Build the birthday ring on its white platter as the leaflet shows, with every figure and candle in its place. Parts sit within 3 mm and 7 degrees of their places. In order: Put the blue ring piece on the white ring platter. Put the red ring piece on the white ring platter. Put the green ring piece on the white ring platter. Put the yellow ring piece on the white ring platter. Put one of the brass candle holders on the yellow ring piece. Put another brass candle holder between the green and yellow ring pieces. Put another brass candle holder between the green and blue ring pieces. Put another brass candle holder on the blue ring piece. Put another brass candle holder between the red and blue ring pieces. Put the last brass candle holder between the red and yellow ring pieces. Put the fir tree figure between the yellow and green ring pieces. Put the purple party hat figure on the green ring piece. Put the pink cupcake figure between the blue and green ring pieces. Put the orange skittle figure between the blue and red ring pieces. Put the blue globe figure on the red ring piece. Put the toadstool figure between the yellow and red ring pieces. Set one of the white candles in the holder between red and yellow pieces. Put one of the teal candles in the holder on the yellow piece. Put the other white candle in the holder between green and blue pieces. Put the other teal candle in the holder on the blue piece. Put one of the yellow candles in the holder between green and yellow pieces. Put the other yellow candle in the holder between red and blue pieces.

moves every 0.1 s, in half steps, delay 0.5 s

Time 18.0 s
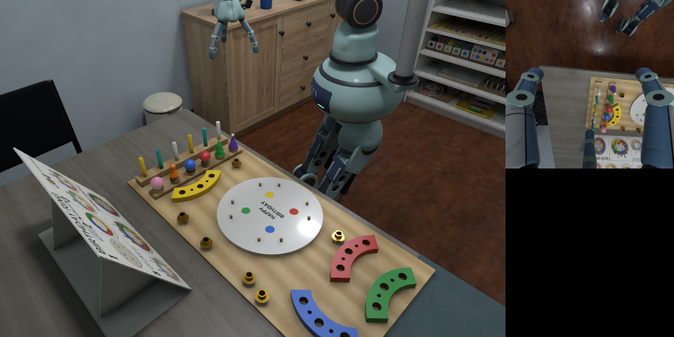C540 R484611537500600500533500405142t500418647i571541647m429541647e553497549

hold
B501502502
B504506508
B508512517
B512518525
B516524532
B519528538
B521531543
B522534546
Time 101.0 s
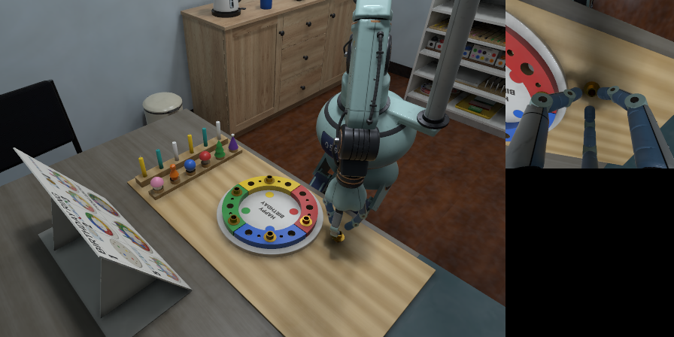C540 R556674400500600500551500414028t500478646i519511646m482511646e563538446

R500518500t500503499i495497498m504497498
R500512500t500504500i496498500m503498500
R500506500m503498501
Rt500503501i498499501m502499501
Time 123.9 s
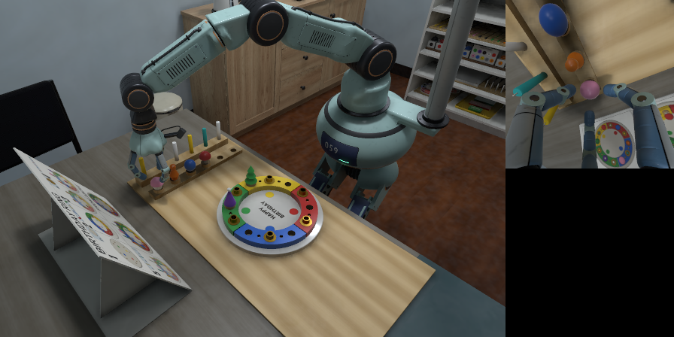C540 R432668444500600501481501402048t500468647i528516647m472516647e507570473

R500510500t500512500i490494500m510494500
R500504500t500511501m509495501
Rt500503499i496497499m504498499
Rt500506497i491495496m509495496
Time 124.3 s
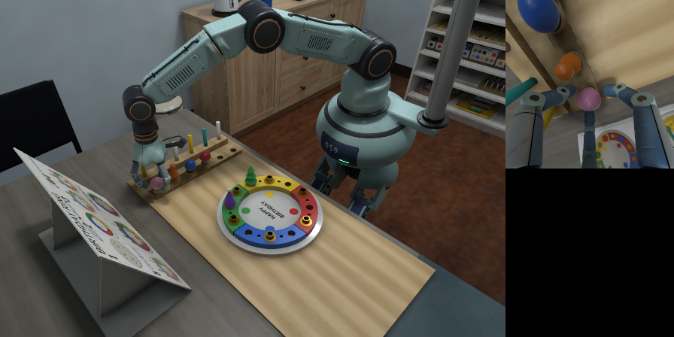C540 R433676444501600500481500402045t500469646i526515646m474515646e505575472

Rt500509495i488493494m511494494
R500498500t500509497m510494496
R500486500t500506498i492496497m508496497
R503470499t500504499i494497498m506496498
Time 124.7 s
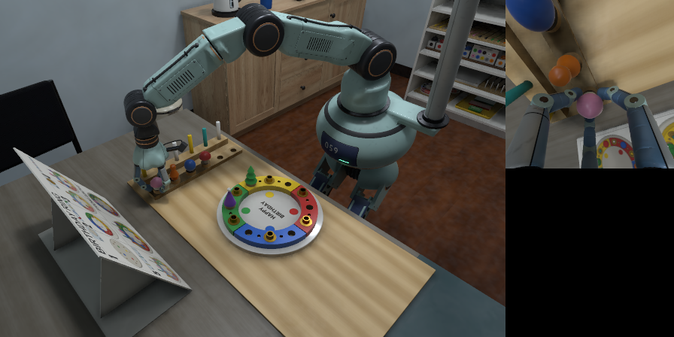C540 R432678444500600500481500402026t500479647i518510647m482510647e505576472

R518452489
R538440475i493496497
R565444456
R587460440t500506497i492495496m507496496
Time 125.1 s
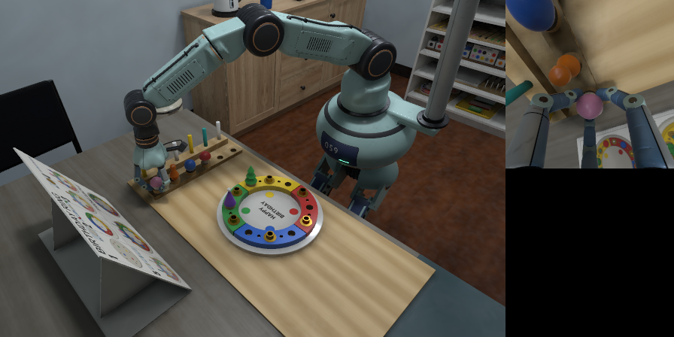C540 R432677444500600500481500402023t500480646i517509646m483510646e505575472

R600472432t500505498i493496497m507496497
R600480432t500506497i492495496m508496496
R601486430t500507498i491494496m509495496
R601490430t500507497i490494495
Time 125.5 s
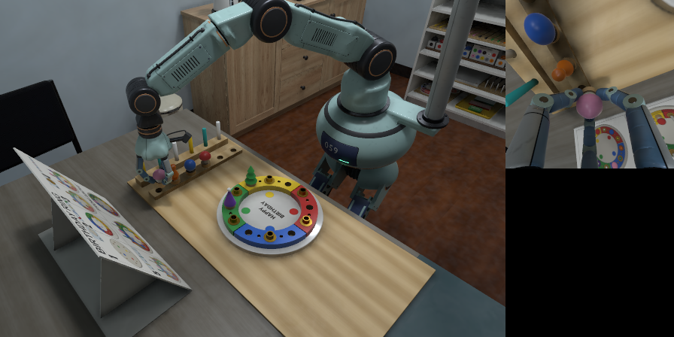C540 R440665439500600500481500402024t500480646i517509646m483509646e512563470

R603494431
R602496433m509494495
R603502431
R599510432
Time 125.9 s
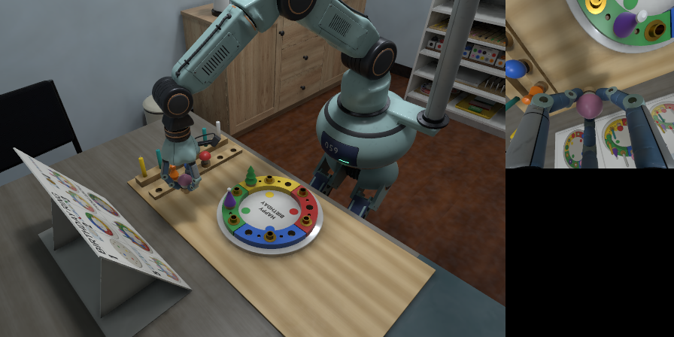C540 R462661424500600500481500402023t500480646i517509646m483510646e524551464

R582522443t500506498i492495496m507495497
R558530460t500505498i493496497m506496497
R530532478i494496497
R511528493t500505498
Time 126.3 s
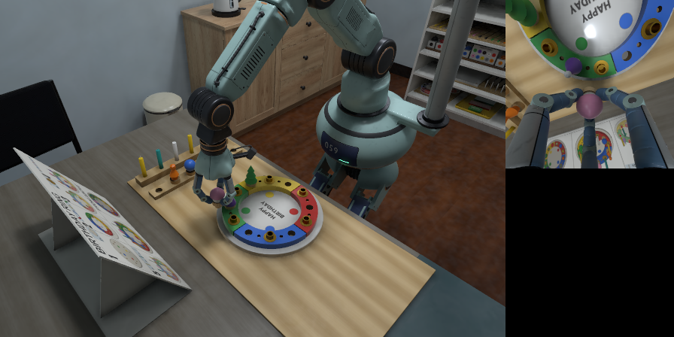C540 R485660409500600500481500402023t500480646i516509646m483509646e535545458

R503516499
hold
hold
hold
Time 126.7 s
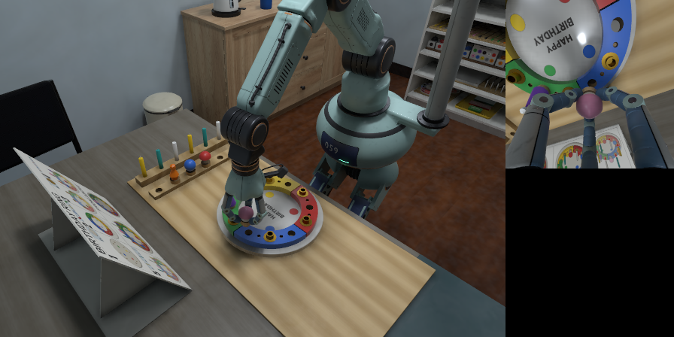C540 R499666400500600500481500402023t500480646i517509646m483509646e540546452

R500504500
R500508500
R500510500
R498510499
R498510499
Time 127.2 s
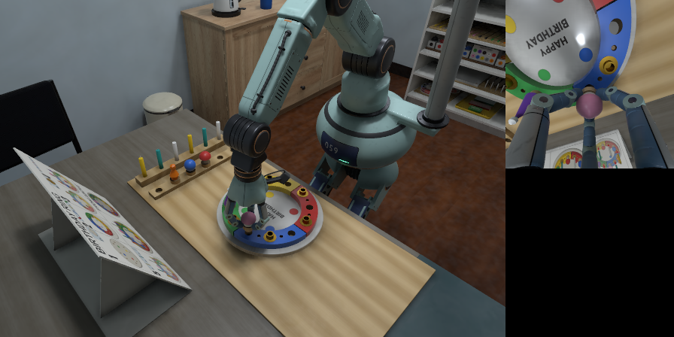C540 R499668399500600500481500402024t500480646i517509646m483509646e539547451

R500508500
R501508498
R500508500
R500510500
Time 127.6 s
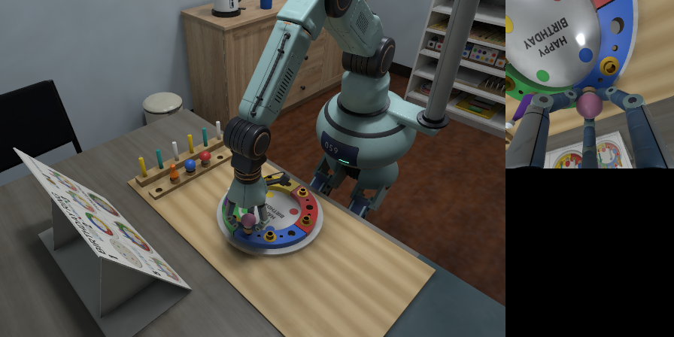C540 R499670399500600500481500402024t500480646i517509646m483509646e539549451

R500508500
R500504500
R500502500
hold
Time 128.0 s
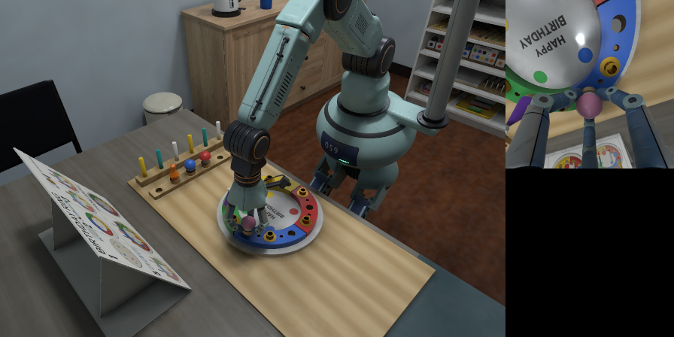C540 R499672399500600500481500402024t500480646i517509646m483509646e538550450

hold
Rt500503499i495496498m504497498
Rt500501499i498499499m501499499
Rt500499500i501501500m499501500
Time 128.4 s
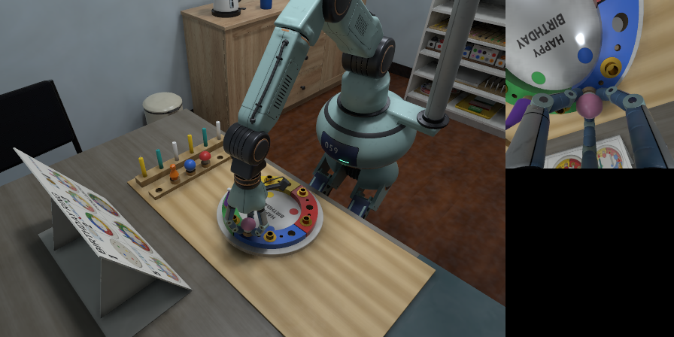C540 R499673399500600500481500402024t500480646i517509646m483509646e538550450

Rt500497500i503502500m497502500
Rt500495500i504503500m496503500
Rt500489500i510506500m491505500
Rt500492500
hold
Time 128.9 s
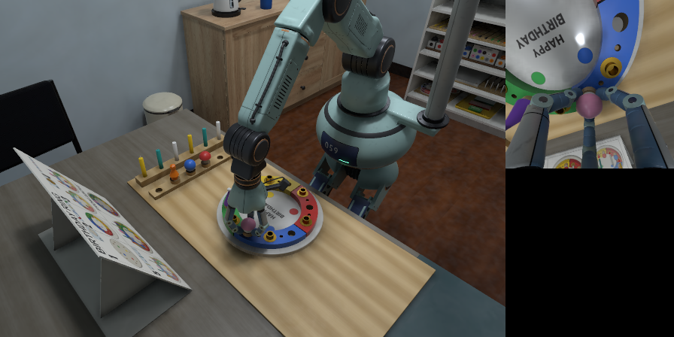C540 R499673399500600500481500402025t500479646i517509646m482510646e538550450

hold
hold
R500498500m500501500
R500486500
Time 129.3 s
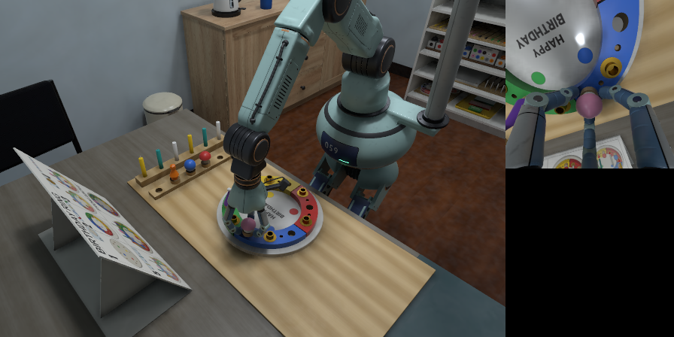C540 R499673399500600500481500402043t500469646i525514646m475514646e538550450

R499468502
R496446507
R484432516500498500500t500504500i496498500m503498500
R456440544500494500500t500502500
R428458571500492500500t500503500
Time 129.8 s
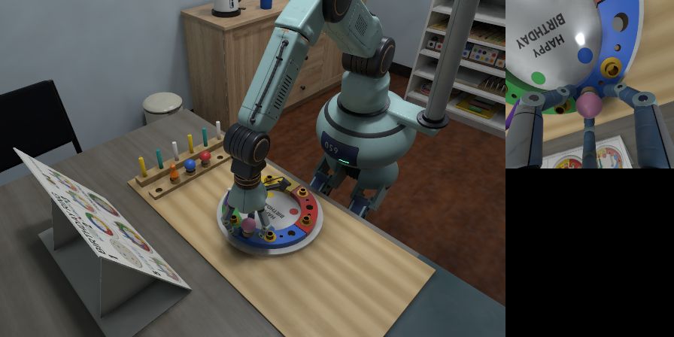C540 R499672399500600500481500402048t500468646i528516646m472516646e538550450

R415476584502492501500i497498499m503498499
R412486587502490501500t500499500i501500500m499500500
R412492587500490500500t500502499i496498499m504498499
R412494589500490500500t500499501i501501501m499501501
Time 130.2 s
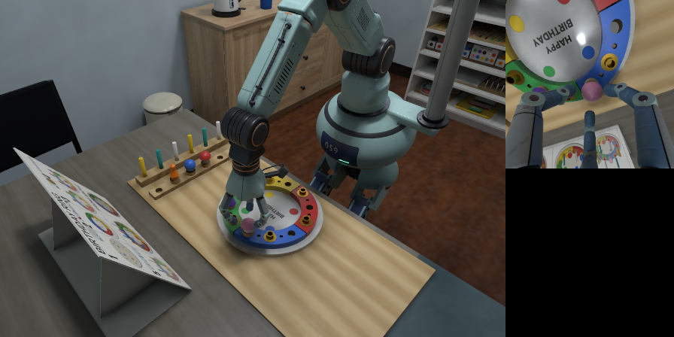C540 R496660402500600499482500402045t500470646i526515646m474515646e539543456

R412498587502490501500t500503499i497498499m503499499
R412500587502492501500t500506499i493496498m506496498
R412504589502492501500t500500501i501501501m499500501
R415510584501490503500t500498501
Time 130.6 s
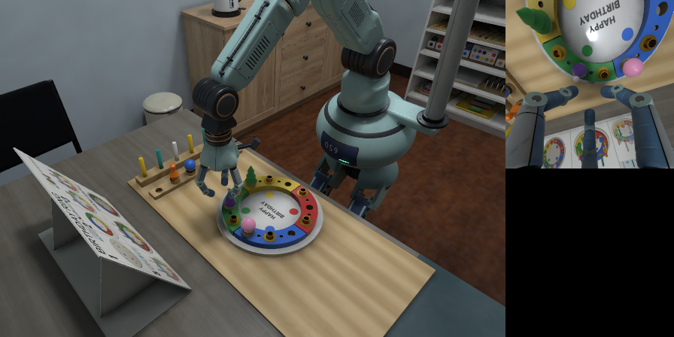C540 R478655420500600500489500401040t500471646i524514646m476514646e532542465

R428520571501492503500
R447526552502494501500
R469528530m499501500
R485526512
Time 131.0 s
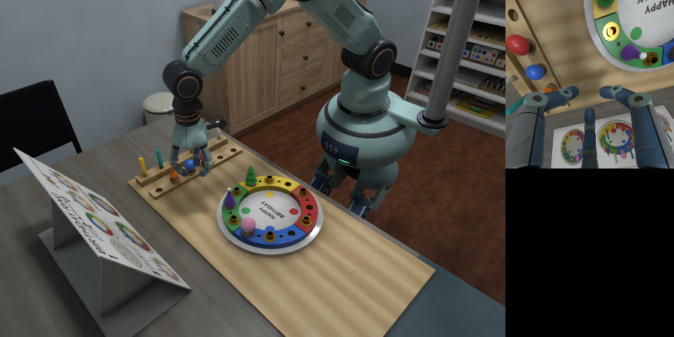C540 R458655439501600500496500400031t500475645i520511645m480512645e523546473

R497516503499500502500
hold
hold
hold
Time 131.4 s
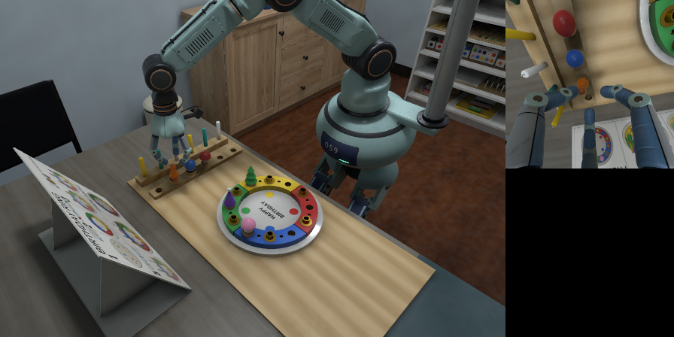C540 R444659453501600500502500400039t500472646i524514647m476513647e515554477

hold
hold
R500518500
R498538499
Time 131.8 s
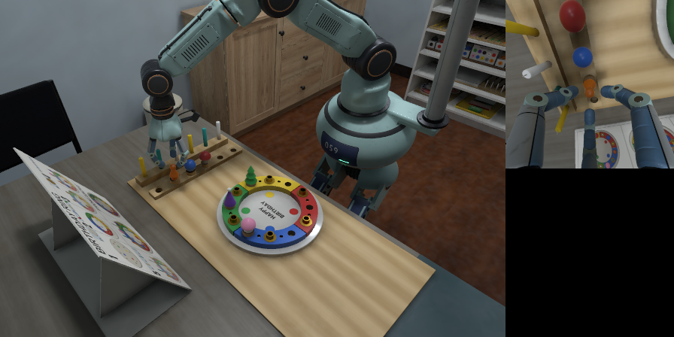C540 R443662454500600500502500400040t500472646i524514647m476514647e514554477

R498554499
R500560500i499499500m501500500
R500550500t500504499i494496498m505497498
R500534500t500504500i495497500m504498500
R500516500t500507500m505497500
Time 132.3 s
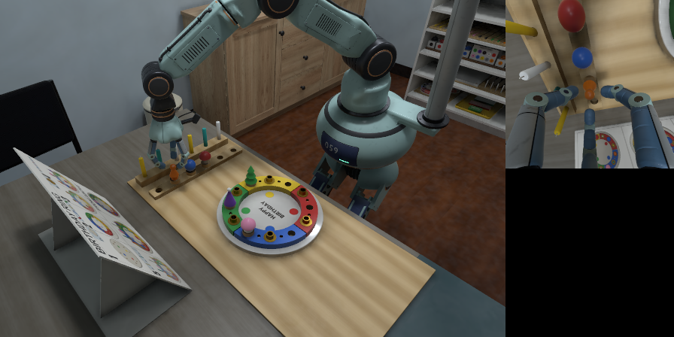C540 R443666454500600500502500400040t500472646i524514647m476514647e513557477

Rt500503499i496498498m504498499
R500500500t500503500i496498500m503498500
Rt500504500i496498500m503498500
Rt500503501
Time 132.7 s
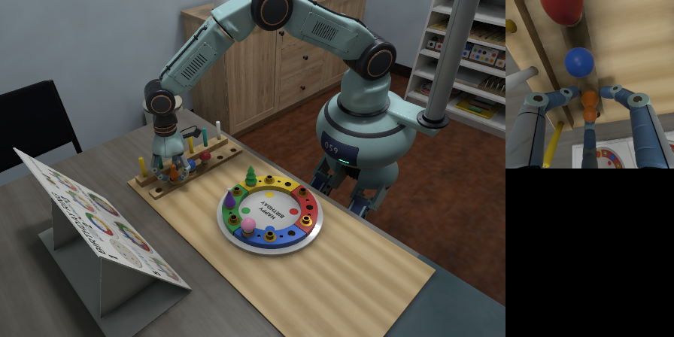C540 R443677454500600500502500400033t500475646i520512646m479512646e510562476

Rt500504501i502501501m503498501
Rt500501500i499499500m501500500
Rt500503498i494496497m505497498
Rt500504497i492495496m506497496
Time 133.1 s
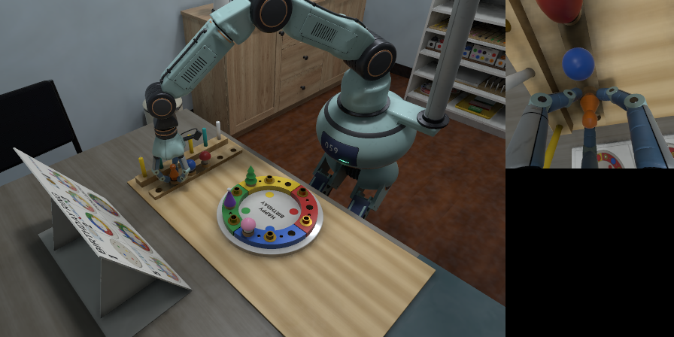C540 R443678454500600500502500400024t500480646i516510646m482510646e509563476

R500500500t500506498i491495497m506496497
R500486500t500506498i492495497m506496497
R503468499
R511444493m507496497
R524426485
R549420468
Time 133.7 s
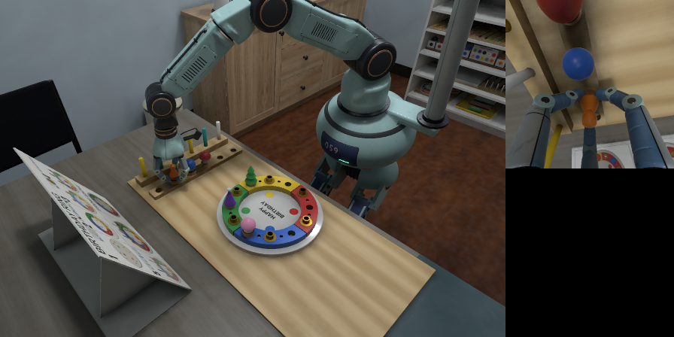C540 R443677454500600500502500400020t500482646i515509646m485509646e510563476

R573426451t500506497i492495496
R588444439t500507497i491494495m508496496
R598460433t500508497i490493495m509495496
R601474430i489493494m510495495
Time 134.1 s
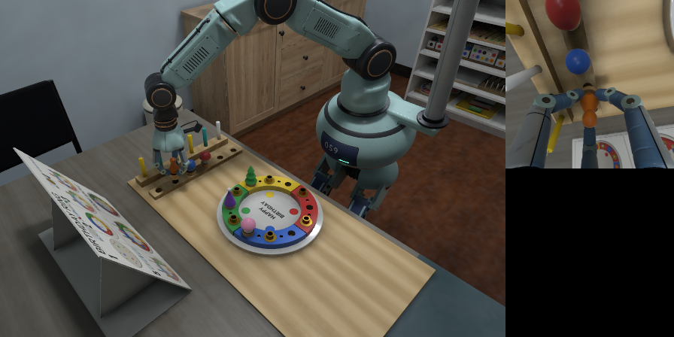C540 R445666453500600500502500400019t500482646i515509646m485509646e514555476

R603482431t500508496
R606488430
R604492429
R606498428
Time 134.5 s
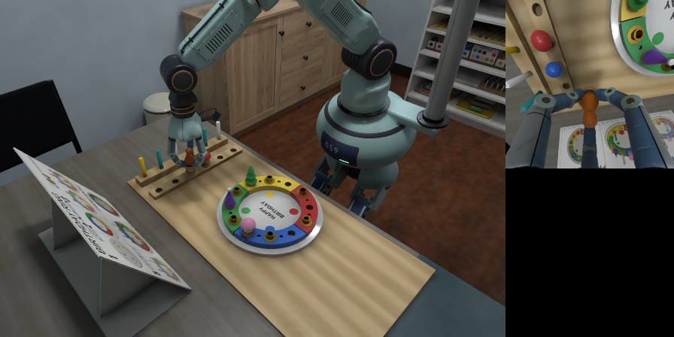C540 R461654442499600500502500400019t500482646i515509646m485509646e525544474

R604502429
R604508429
R604514429
R601528430
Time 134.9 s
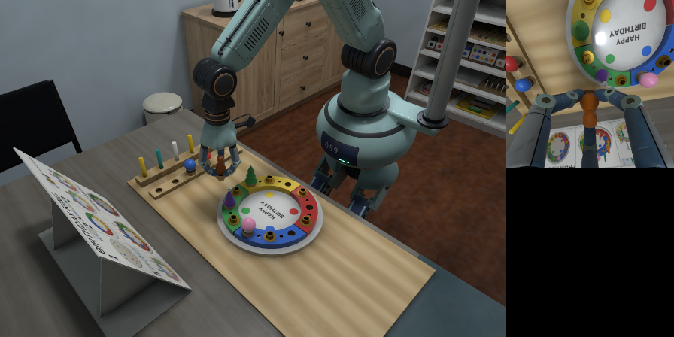C540 R487650425499600500502500400019t500482646i514509646m485509646e541534468

R593542436
R568554455
R543562472
R519552487
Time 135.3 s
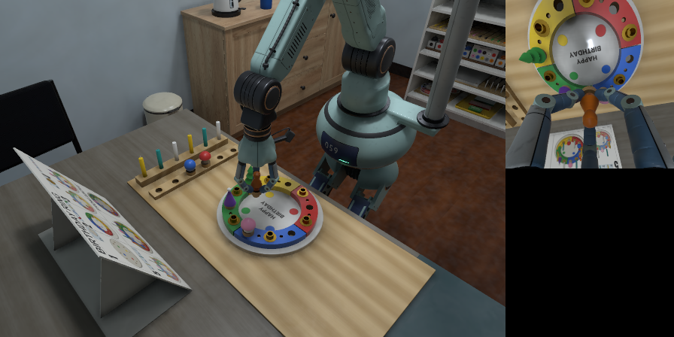C540 R510652410499600501502501400019t500482646i514509646m485509646e549532463

R506536496
R501516498t500507497i491494495m507496497
Rt500505498i493495496m505497498
hold
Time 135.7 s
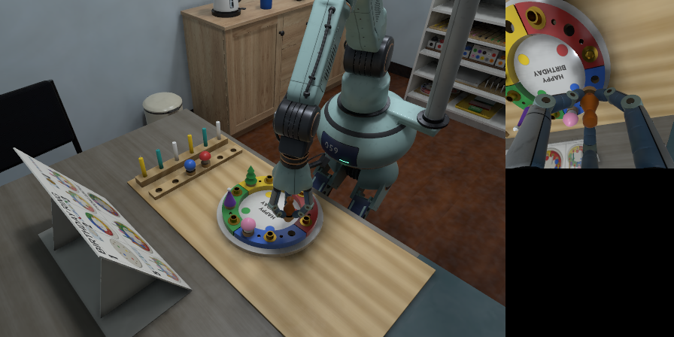C540 R525663399500600501502501400019t500482646i514509646m485509646e552537453

R499500502
hold
R500504500
R501508498
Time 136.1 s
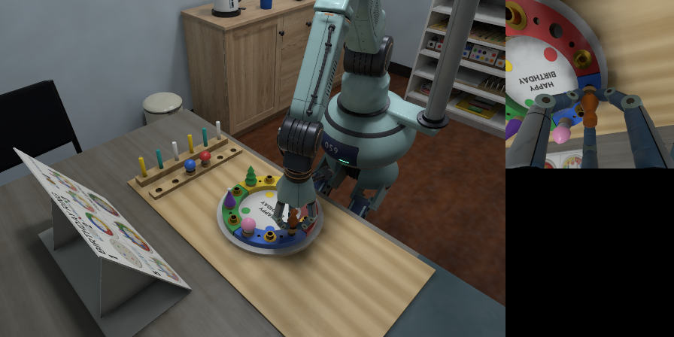C540 R526667398500600500502500400019t500482646i514509646m485509646e551540451

R501508498
R500508500
R500510500
R500510500
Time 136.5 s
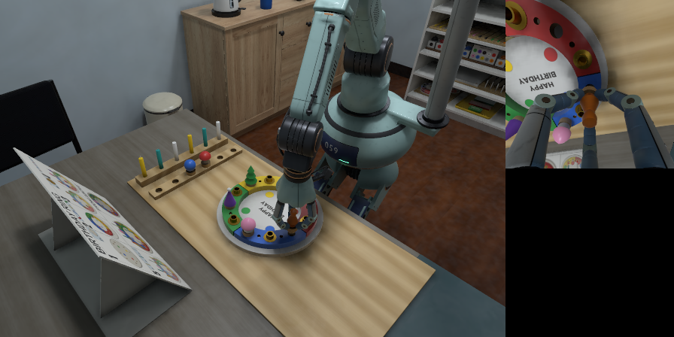C540 R526668399500600500502500400019t500482646i515509646m485509646e551540451

R500508500
R500508500
R500510500
R500508500
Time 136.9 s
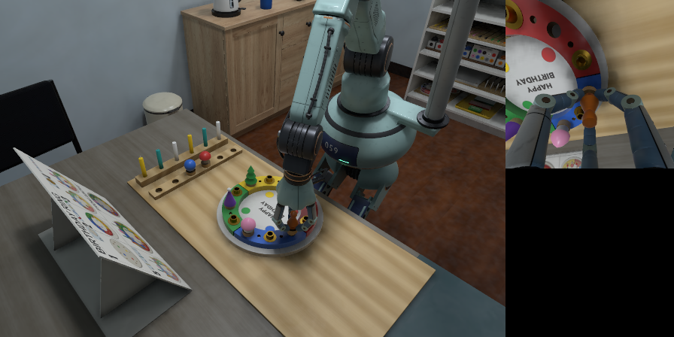C540 R526670399500600500502500400019t500482646i515509646m485509646e551541450

R500504500
hold
hold
Rt500503499i496497498m503498499
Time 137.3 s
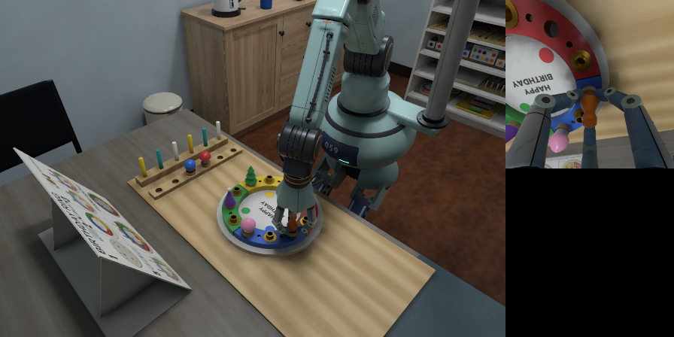C540 R526672398500600500502500400019t500482646i515509646m485509646e550542449

Rt500499500i499500500m501500500
Rt500498500i502501500m498501500
Rt500496500i504502500m496502500
Rt500491500i509505500m492505500
Ri509505500
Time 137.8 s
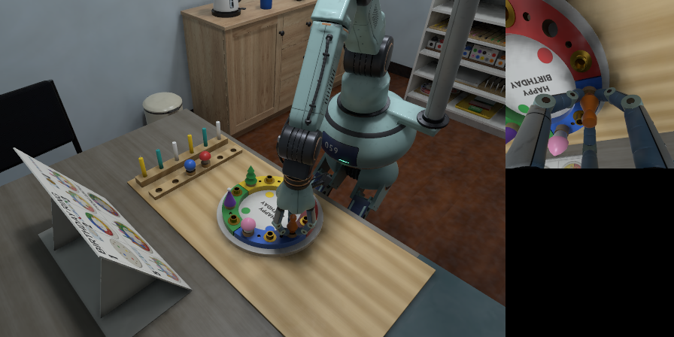C540 R526672398500600500502500400019t500482646i515509646m485509646e550542449

Rt500495500i506503500
hold
R500492500
R500476500
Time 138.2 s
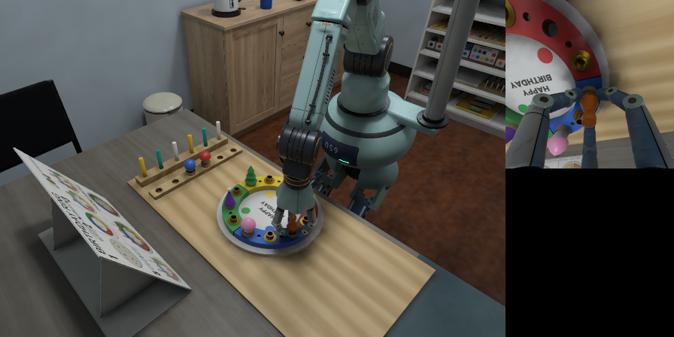C540 R526672398500600500502500400028t500477646i518511646m481511646e550542449

R497454503
R491430509
R470420528t500497500i503502500m497502500
R439430556500502500500
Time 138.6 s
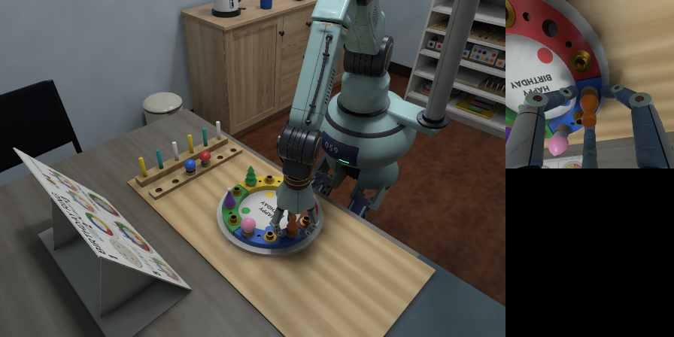C540 R526672398500600500502500400040t500472646i524514646m476514646e550542449

R418454576500504500500
R406476587502504501500
R403494590502504501500
R400504591502504501500
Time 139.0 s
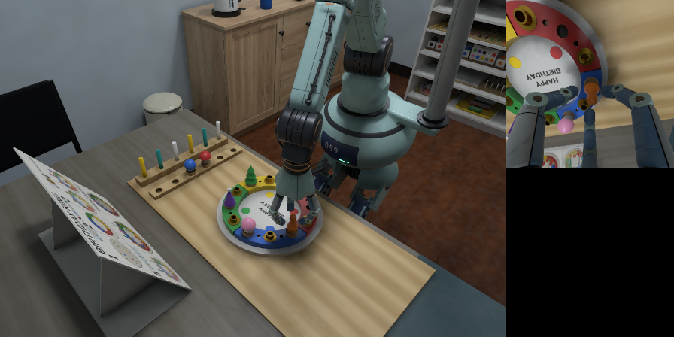C540 R523658401500600500502500400041t500472646i525514646m476514646e552534457

R400510591502504501500
R398514591502506501500
R401516589
R400518591501504503500
